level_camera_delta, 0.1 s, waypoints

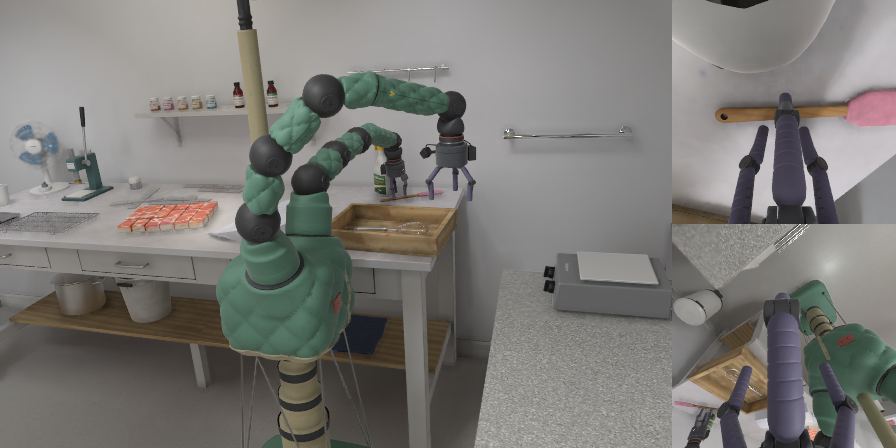R 275 481 1486, 0 100 0, -33 0 -94, 102. L 211 743 2416, 7 98 16, 70 -16 70, 47. Camera 1677, -3 34 94, 100 8 0

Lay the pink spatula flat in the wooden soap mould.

R500500500500500500500 L498502501
